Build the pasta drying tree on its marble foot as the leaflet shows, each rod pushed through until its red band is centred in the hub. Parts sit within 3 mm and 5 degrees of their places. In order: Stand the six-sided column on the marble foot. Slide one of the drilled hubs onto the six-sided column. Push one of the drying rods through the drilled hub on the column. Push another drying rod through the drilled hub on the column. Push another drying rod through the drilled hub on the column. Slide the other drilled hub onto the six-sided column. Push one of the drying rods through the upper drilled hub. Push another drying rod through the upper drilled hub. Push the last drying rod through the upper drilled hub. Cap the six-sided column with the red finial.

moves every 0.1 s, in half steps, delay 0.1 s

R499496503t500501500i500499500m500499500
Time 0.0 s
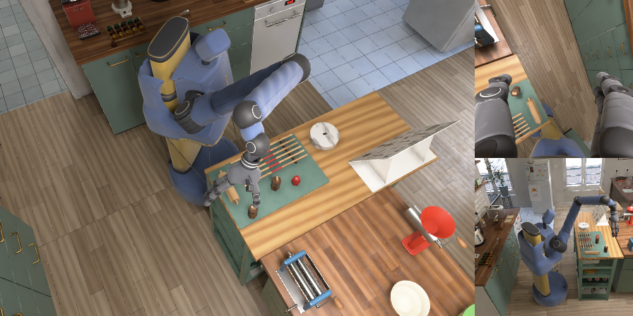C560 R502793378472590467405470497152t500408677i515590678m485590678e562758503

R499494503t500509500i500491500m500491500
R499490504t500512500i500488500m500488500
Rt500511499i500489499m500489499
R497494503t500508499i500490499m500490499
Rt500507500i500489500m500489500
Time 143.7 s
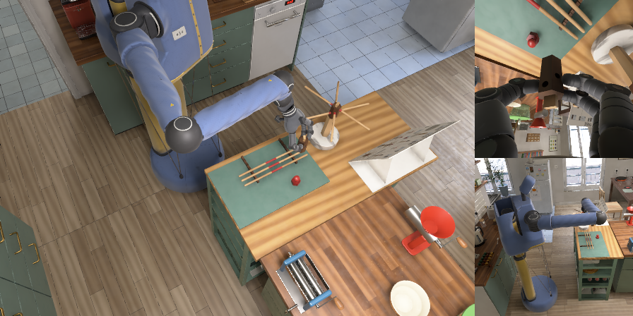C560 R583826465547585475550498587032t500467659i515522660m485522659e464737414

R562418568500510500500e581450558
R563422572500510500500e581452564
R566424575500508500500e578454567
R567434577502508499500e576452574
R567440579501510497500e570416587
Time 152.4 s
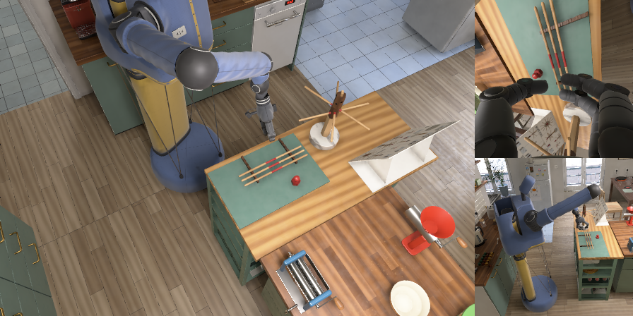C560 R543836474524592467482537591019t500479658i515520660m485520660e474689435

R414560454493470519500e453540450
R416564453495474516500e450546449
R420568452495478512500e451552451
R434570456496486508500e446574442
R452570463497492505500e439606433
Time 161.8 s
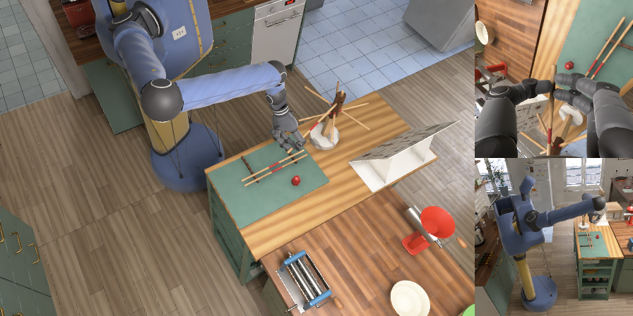C560 R564812447535588469434547559002t500486659i515510661m485510661e450701416

R511498513t500512492i500491495m500491495
R523498526500498500500t500510493i500492496m500492496
R538498540i500493496m500493496
R548498552500498500500t500509494i500493497e555498527
R555498560i500494497m500494496
R554496565t500508494
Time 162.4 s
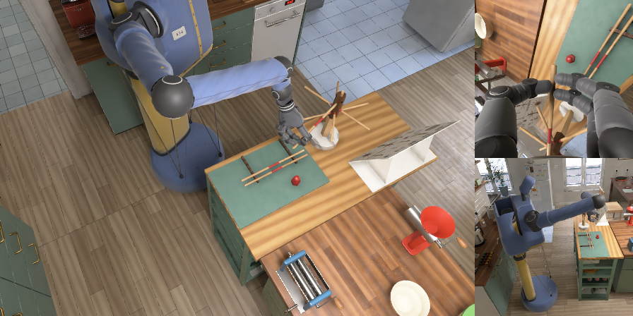C560 R572812454535588469434547558002t500486659i515510661m485510661e459700421

R555498566499500498500m500494497
R555498566t500508495e566502542
R552498565
R550496564
R544498553
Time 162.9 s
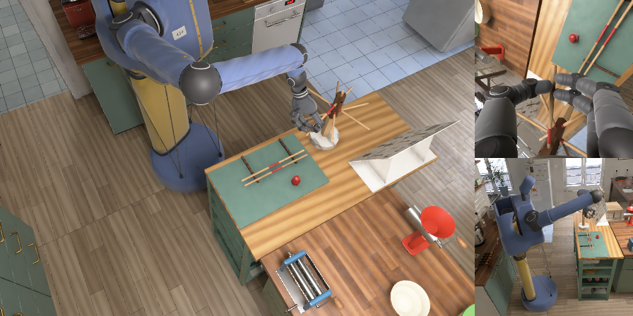C560 R587813471536588469434547558002t500486659i515510661m485510661e478699432

R535498543i500495497m500495497
R526498534
R519498526
R509500516
R502500508
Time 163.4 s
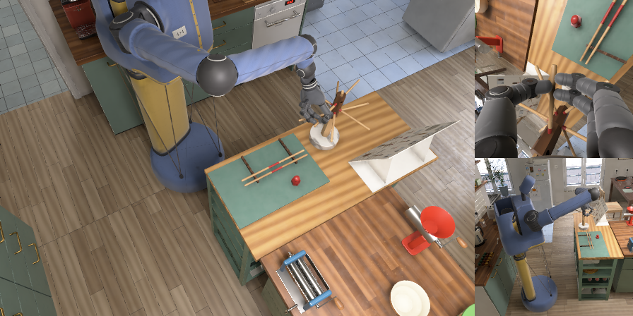C560 R596813481536588469434547558002t500486659i515510661m485511660e488700440

hold
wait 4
Rt500511493i500492496m500492496
R499498504t500510493
Rt500504498i500497499m500497499
R501498504t500499500i500501500m500501500
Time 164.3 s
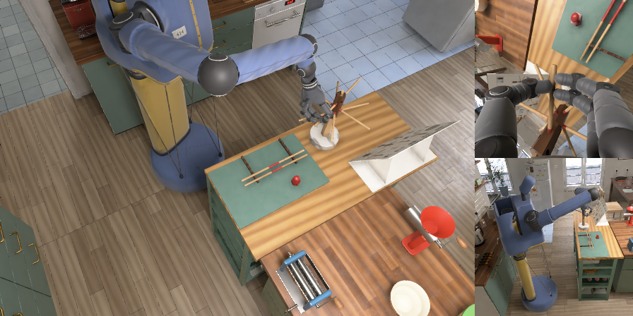C560 R596813482536588469434548558002t500486659i515510661m485510660e489701441

Rt500498500i500503500m500502500
Rt500496500i500504500m500504500
Rt500495500i500505500m500505500
Rt500494500i500508500m500508500
Rt500496499i500506499
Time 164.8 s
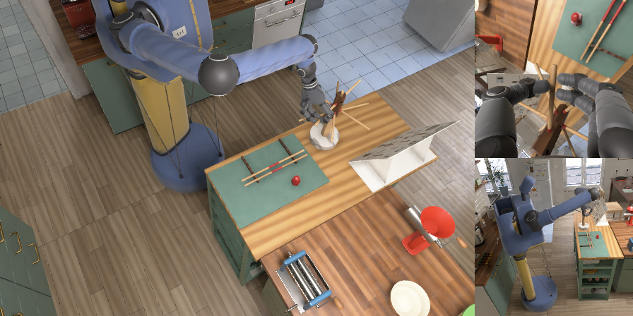C560 R597813482536588469434547558011t500481659i515515661m485515660e489701441

Rt500498499
Rm500501500
R497494505
R493480511e496488501
R486464515m500500499e491472505
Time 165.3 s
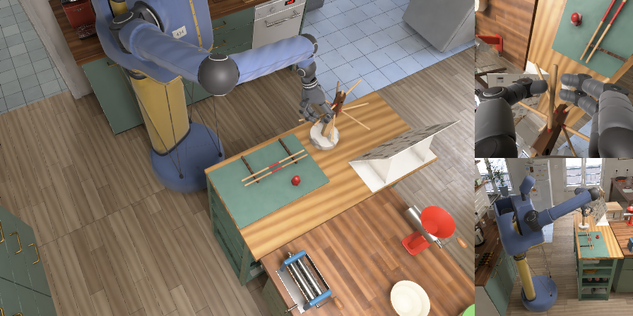C560 R596812482536588469434548558019t500478658i515520660m485520660e489699441

R479454519e485442518
R471452520m500501500e478436517
R451464511501500502500e470460497
R434490496501502502500e460488473
R417520478503506503500e455508458
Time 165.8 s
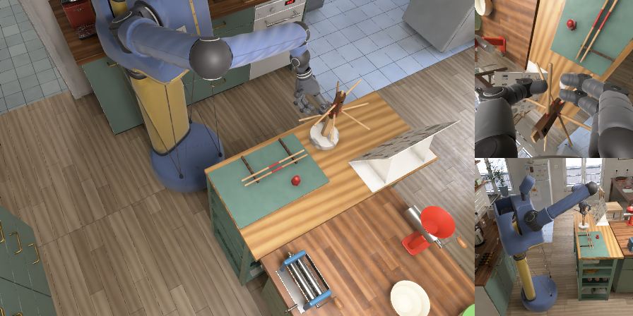C560 R587803485536588469434548558019t500478658i515520660m485520660e484687443

R411540470503510503500e455522451
R409552466503512503500e457530451
R409560466504512505500e459534452
R414564467504512505500e462538453
R418568465504512505500e463544455
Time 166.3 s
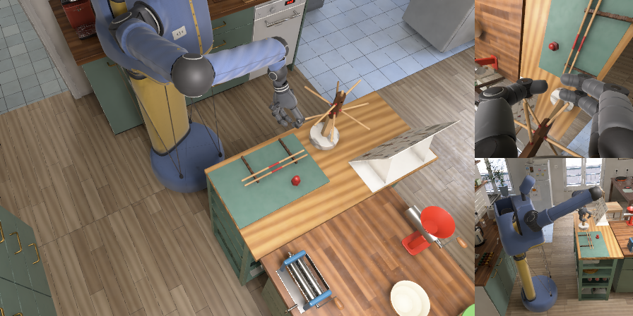C560 R563816475531590469439544565019t500478658i515520660m485520660e472691432

R419572465502514506500
R419572465502514506500
R421572464501512504500
R421572464503512503500e458550461
R419570465503514503500
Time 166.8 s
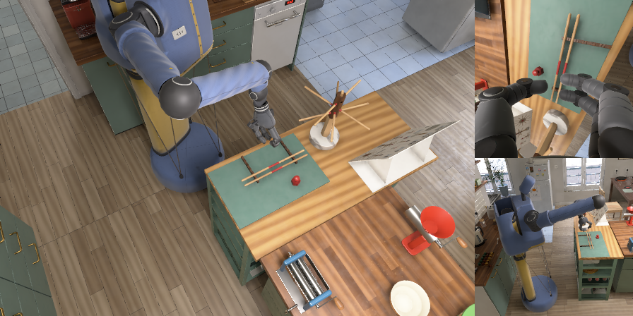C560 R541836465525591468446541573019t500478658i515520660m485520660e462703421

R419570465501514504500
R424574466501512504500
R432578465501510504500
R449576466e453574465
R467568470
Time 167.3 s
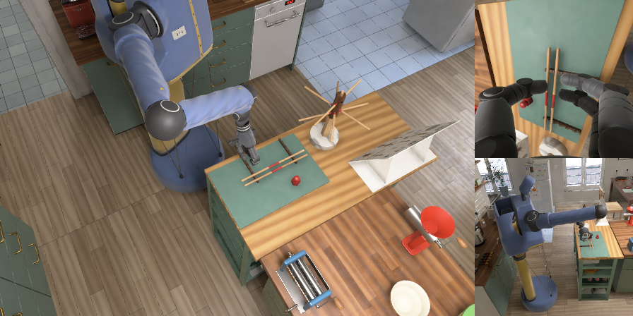C560 R522856454518593467453537580019t500478658i515520660m485520660e450718411

R485554480500502500500
R499536490
R503516497
R501502502
hold
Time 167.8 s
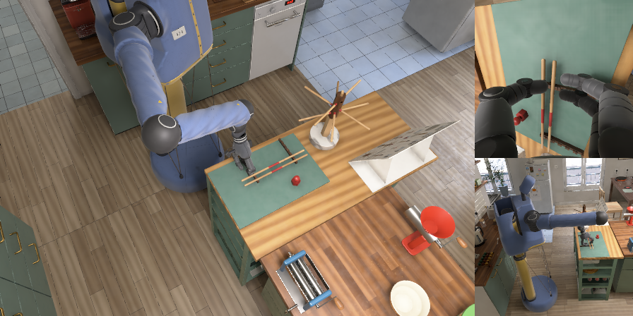C560 R520868450518593467454537580019t500478658i515520660m485520660e446729407

hold
hold
hold
R504512499
R509526495
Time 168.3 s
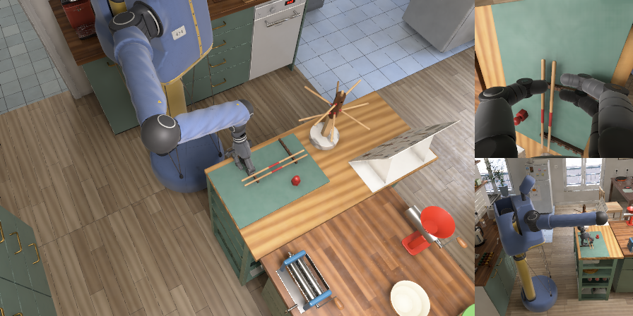C560 R519868450518593467454537580019t500478658i515520660m485520660e446729407

R508532493
R508530491
R506528494e487542492
R504526494e473554488
R502522493e480544490
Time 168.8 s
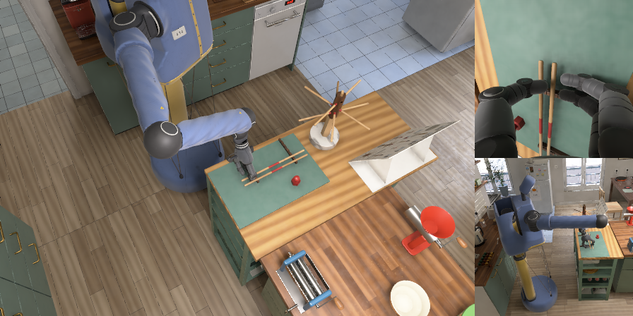C560 R522877447518593467453537580019t500478658i515520660m485520660e446737407

R503516495e487528494
R504508499e492516496
hold
hold
hold
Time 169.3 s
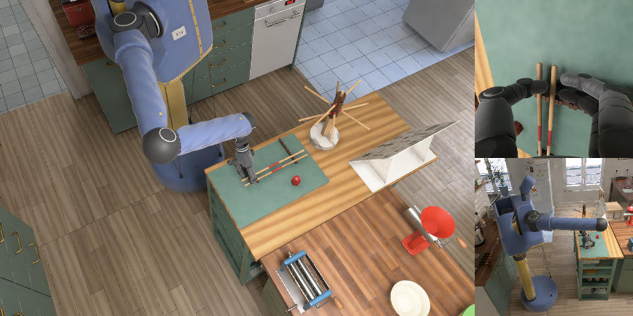C560 R522880446518593467454537580019t500478658i515520660m485520660e444743405

Rt500504500i500496500m500496500
Rt500505500i500495500m500495500
Ri500495500m500495500
Rt500504500i500495500m500495500
Ri500495500m500495500
Rt500503500i500495500m500495500
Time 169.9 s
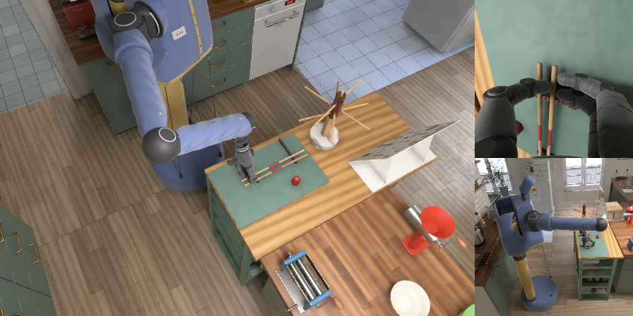C560 R522880446518593467454537580009t500483658i515515660m485515660e444743405

Rt500504500i500495500m500495500
Rt500499500i500499500m500499500
Rt500502498i500498498m500498498
hold
Rt500504498i500497499m500497499
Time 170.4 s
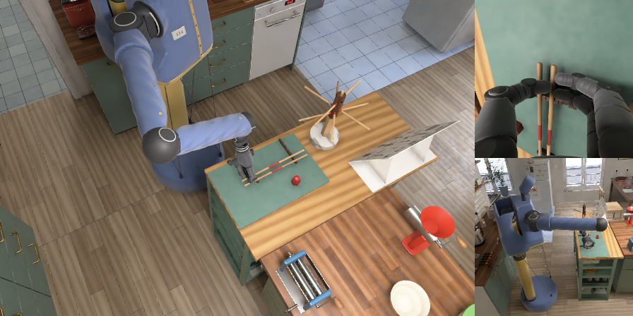C560 R522880446518593467454537580004t500484659i515511660m485511660e444743405

hold
R499496503t500504498i500497499
R499484504t500505498m500497499
R498468507t500506497i500496498
R493450517m500496498
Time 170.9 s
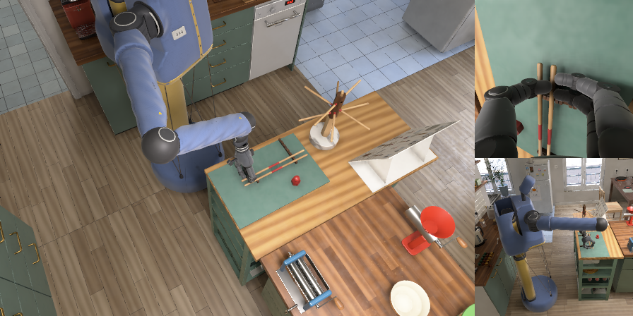C560 R522878446518593467454537580002t500485659i515510660m485510660e443741405

R487440525
R488444527t500507496i500495497m500495497e499464503
R488456523e496470501
R496474514e498484501
R497490505t500509495i500494497m500493497
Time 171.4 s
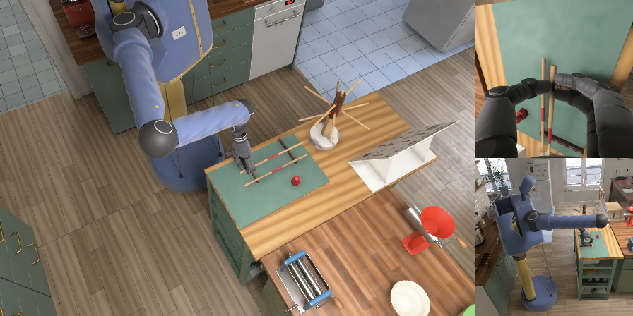C560 R520866451519593467454538580002t500485659i515510660m485510660e443733406

hold
Ri500493496m500493496
Rt500510494i500492496m500492496
hold
hold
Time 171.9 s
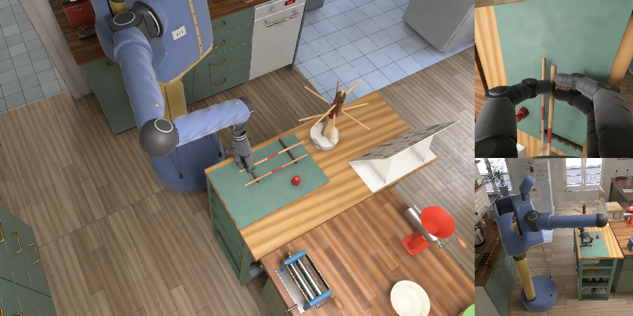C560 R519865451518593467454537580002t500486659i515510660m485510661e444733406

R518490498t500511493i500491496m500491495
R539484492
R562482484500496500500t500512492i500491495
R580484474502492499500e512498505
R593486464503482501500t500513492i500490495m500490494e505496503
R601486455504470501500e497504499
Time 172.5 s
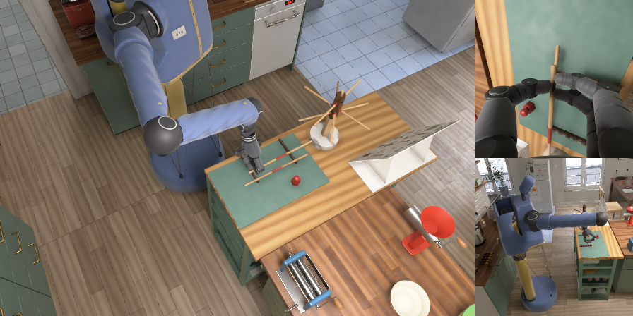C560 R532862447519593468451537579002t500486659i515510660m485510661e448731408

R602488451504458501500e486506494
R602486444506452498500e483506493
R599486441506450498500e486506494
R595480436505450496500e495504497
R588472434502450493500e495504497
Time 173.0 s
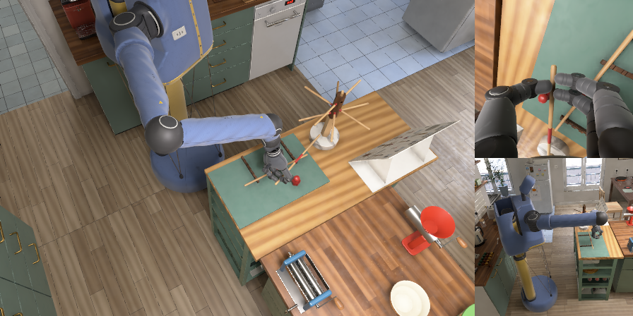C560 R560860433526595481425532557002t500486659i515510660m485510661e448731408

R582460430501448491500e497500499
R576448429501448491500e498492501
R572440429501450489500e508490504
R571432433500450487500e515484508
R571428440498452488500
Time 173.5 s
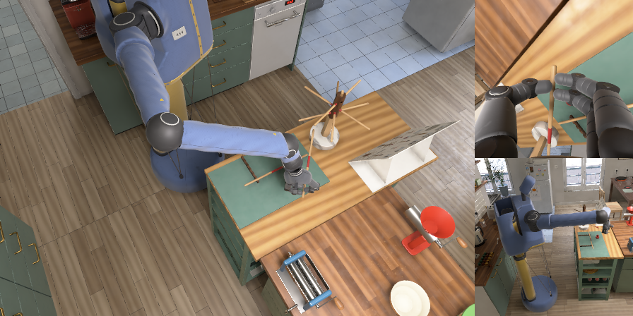C560 R582849414535594497408535518002t500486659i515510661m485510661e450728409

R576426448498454486500
R581428457498456486500
R588432466498464486500
R595436474497474490500
R600440483498486494500
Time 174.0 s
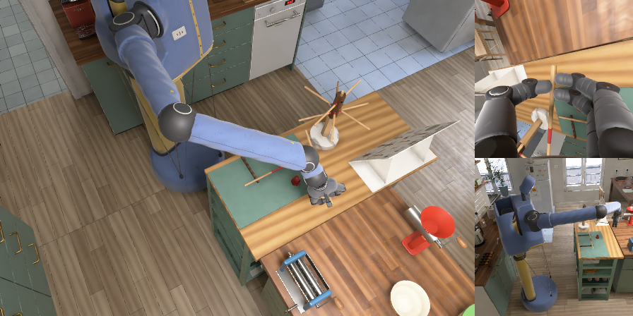C560 R604831401543589513413545479002t500486659i515510661m485510661e461723415

R603442492499494496500
R603446501
R600450510
R595454522
R593458533e616532606
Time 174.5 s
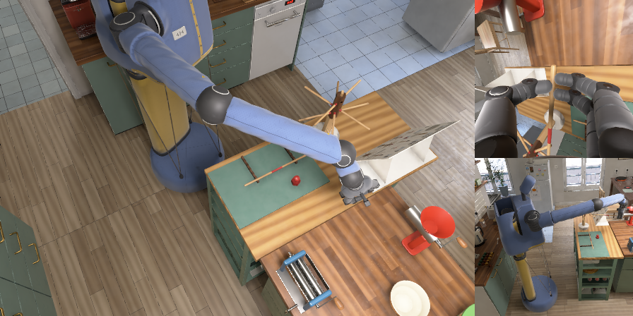C560 R631817398544588517416547473002t500486659i515510661m485510661e489723433

R578460555e591522593
R560464577e559508565
R532474582e524494528
R506486578e495486497
R488494562
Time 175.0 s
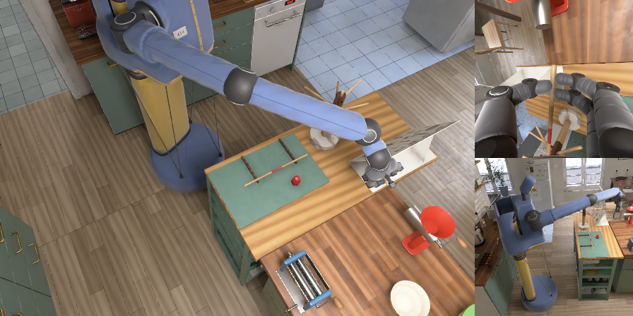C560 R651808413544588516416547473002t500486659i515510661m485510661e506722450

R485498547
R493498530500500500500
hold
hold
hold
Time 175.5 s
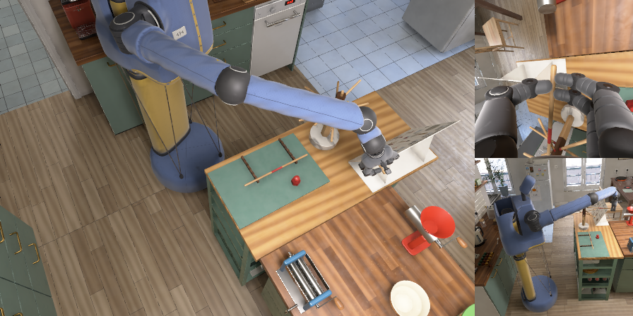C560 R649807423545588515416547473002t500486659i515510661m485510661e501717446

hold
hold
hold
hold
R497498505
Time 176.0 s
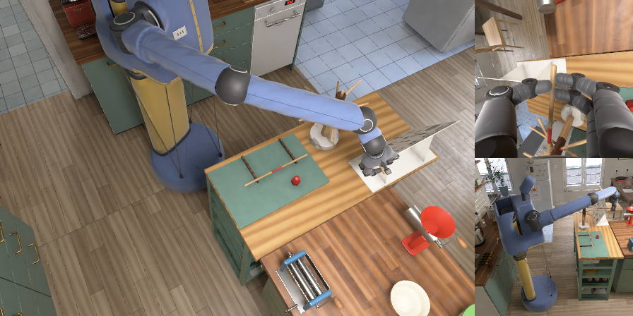C560 R649807423545588515416547473002t500486659i515510661m485510661e501717446

hold
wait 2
R496498506
R492498509
R490498509
R490498509
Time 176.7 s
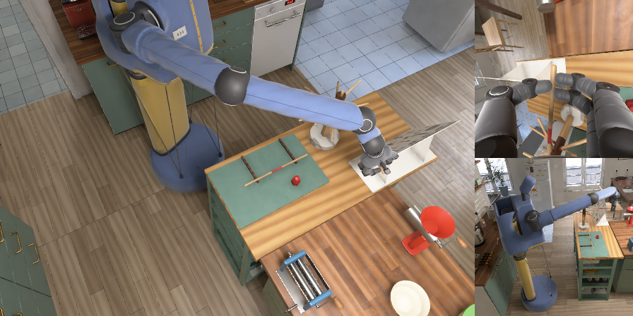C560 R648808424545588515416547473002t500486659i515510661m485510661e500717445

R491498511
R493498511
R495498512
R495498512
R495496512
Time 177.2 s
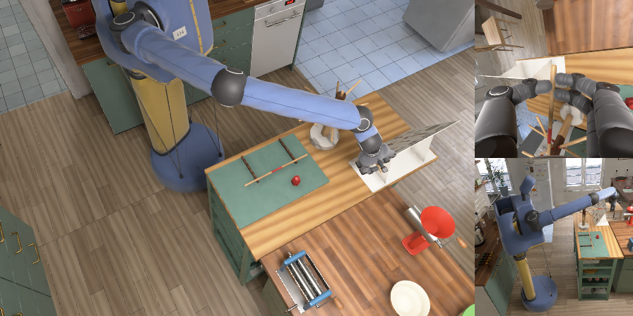C560 R646808426545588515416547473002t500486659i515510661m485510661e498716443

R495496512
R496498514
R496498514
R497498511
hold
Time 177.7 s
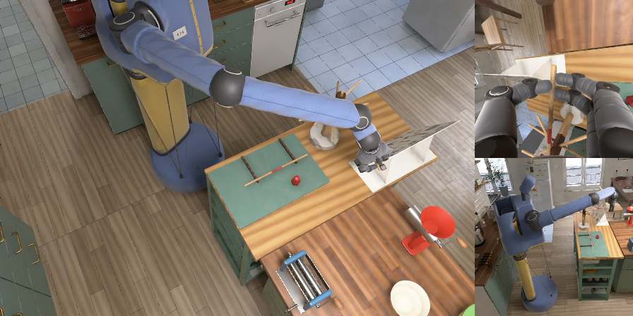C560 R645808428545588515416547473002t500486659i515510661m485510661e496715442

R497498505
hold
hold
R496496514t500511492i500492496m500492496
R493494530t500510493i500493496m500493496
R486492549498498501500t500509494i500494497
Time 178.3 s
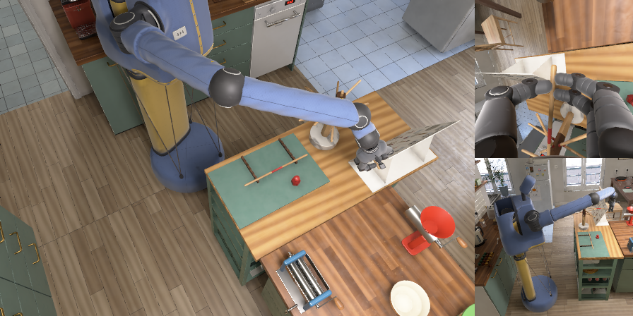C560 R645808430545588515416547473002t500486659i515510661m485510661e496715442

R481492565497498499500m500494497
R478494576t500508494
R476496581i500495497
R474498582m500495497
R474498584
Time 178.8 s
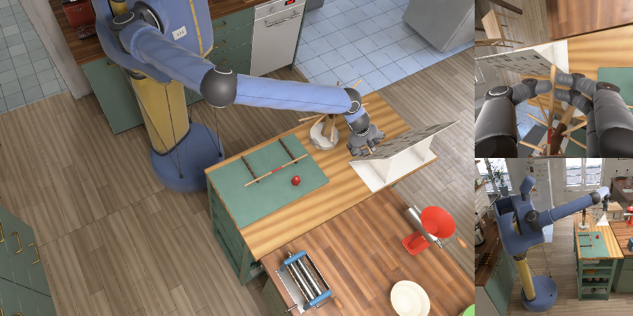C560 R639807448545588514417548472002t500486659i515510661m485510661e490710438

R474498584t500508495i500495498
R476498581
R478498570
R481498559
R485498545
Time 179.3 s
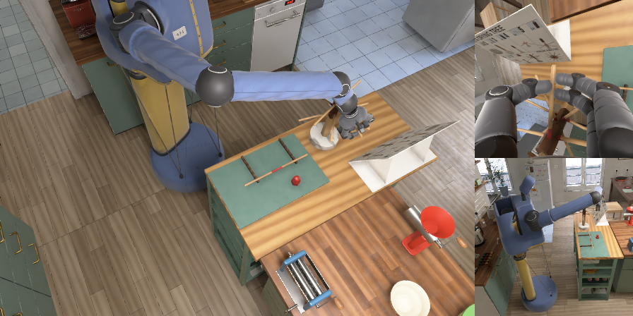C560 R633808468545588514417548472002t500486659i515510661m485510661e487708436

R488498535
R493498523
R497500511
hold
hold
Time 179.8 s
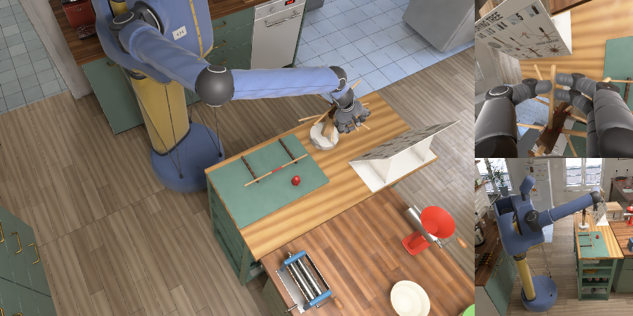C560 R631808474545588514417547472002t500486659i515510661m485510661e487707436

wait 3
Rt500505497i500497499m500497499
Rt500501500i500499500m500499500
Rt500499500i500501500m500501500
Rt500497500i500503500m500503500
Rt500496500i500504500m500504500
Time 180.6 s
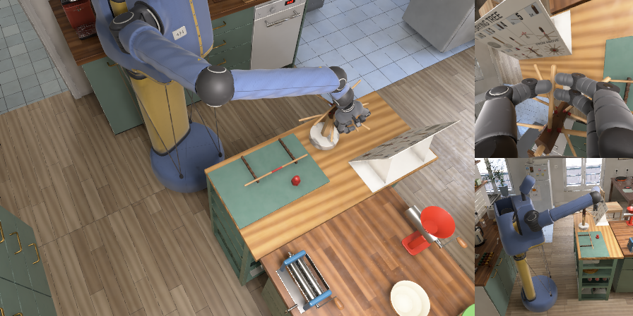C560 R631808474545588515417547472003t500485659i515511661m485510661e487707436

Rt500493500i500509500m500509500
Rt500495499i500507499
Rm500505499
Rt500500499
hold
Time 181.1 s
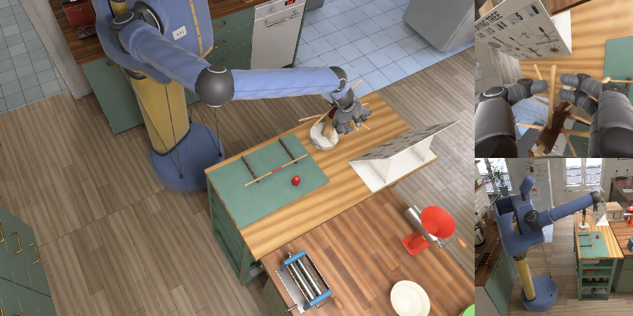C560 R631808474545588515417547472018t500478659i515519660m485519661e487707436

R497492503
R487476500
R478460497
R468448493
R455452489
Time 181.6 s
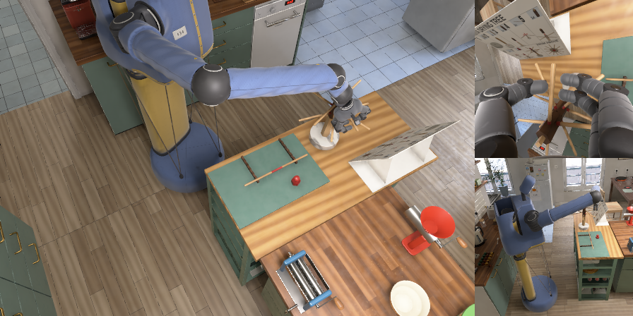C560 R628803472545588514417548472018t500479658i515520660m485519660e484705435

R430472478501504502500e445480467
R411500470502508506500e434490458
R401524465502518508500
R399542465504530511500
R398552470505538515500
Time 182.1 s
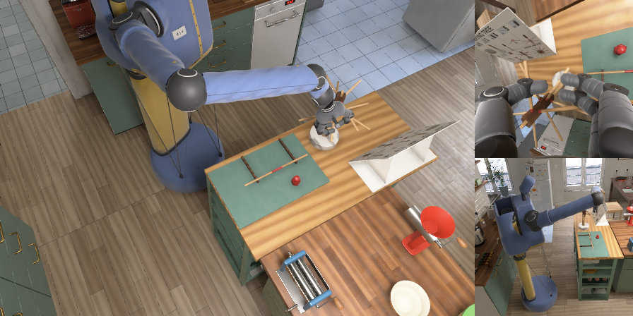C560 R606801464544589511413545481018t500479658i515520660m485519660e467700425

R399558473505544515500
R400560475503548516500e465518476
R400562477503550516500e471518480
R402562481502548514500e473520481
R400564484500548513500
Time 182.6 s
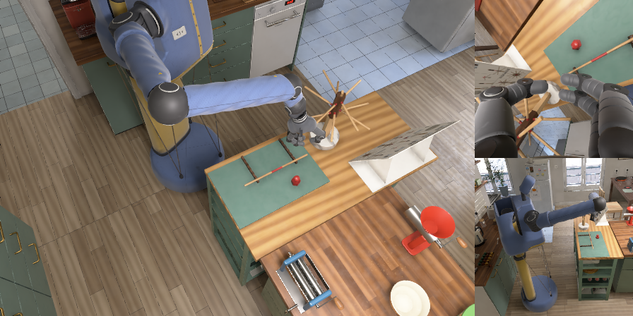C560 R579818456535594498409534522018t500479658i515520660m485519660e454705416

R399564486499550511500
R400566488499550509500
R399566486496550508500e482528485
R400564488496550506500e488526489
R401566487496550506500e488530487
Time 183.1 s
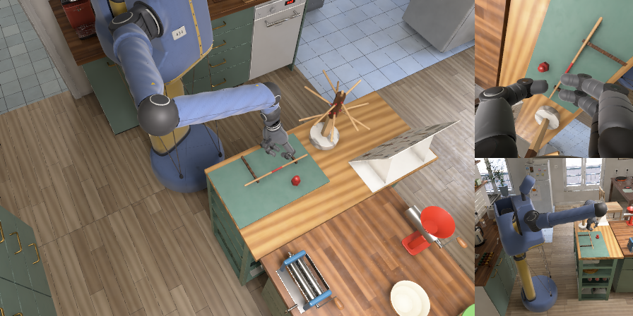C560 R552836451524596484426529561018t500479658i515520660m485519660e447711411

R403568485495546504500e488536487
R406572482495538504500e482540485
R414576481494528502500e477548482
R433576480496516501500e476550483
R456570480499508503500
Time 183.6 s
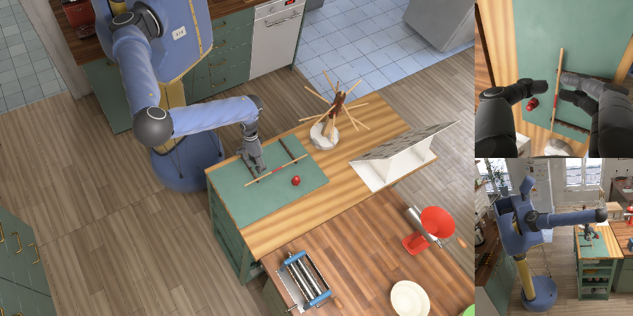C560 R527855445516595473451531581018t500479658i515520660m485519660e441720407

R481554485
R496538493
R501516497
R501502502
hold
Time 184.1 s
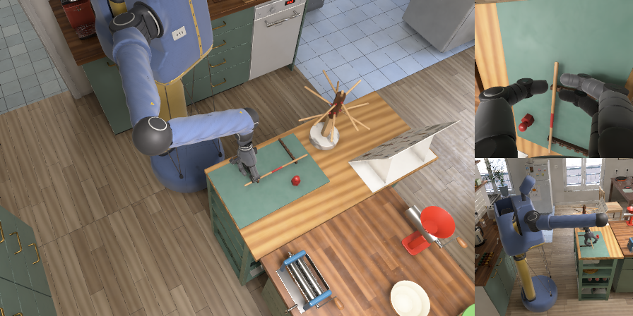C560 R523867441514595473452530582018t500479658i515520660m485519660e440729405

hold
hold
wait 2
R501496504
R503496503
hold
